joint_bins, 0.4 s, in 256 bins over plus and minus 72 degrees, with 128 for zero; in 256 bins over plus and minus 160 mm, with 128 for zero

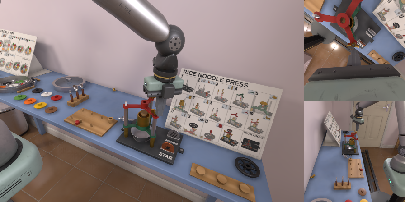R joints 54 23 3 99 -2 58 -94, 357 -395 203, 0 0 -100, 70 -71 0, 0. Torso joints 517. Base. Camera -41 -518 490, 80 31 -51, 41 -91 9

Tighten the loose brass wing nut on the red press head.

123 123 131 136 127 125 129 1 128 128 128 128
